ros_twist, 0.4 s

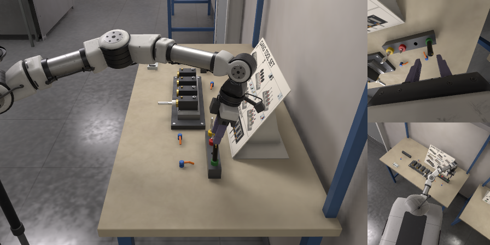R 799 -273 1010, -22 10 -97, -42 -91 0, 40. Base. Camera 375 -948 1610, 35 74 -57, 90 -43 0

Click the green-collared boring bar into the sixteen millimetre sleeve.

twist: {linear: {x: -0.001, y: -0.007, z: -0.019}, angular: {x: 0.04, y: 0.07, z: -0.01}}
gripper: {position: 0.040}
cmd_vel: {linear: {x: 0.000, y: 0.000}, angular: {z: 0.000}}
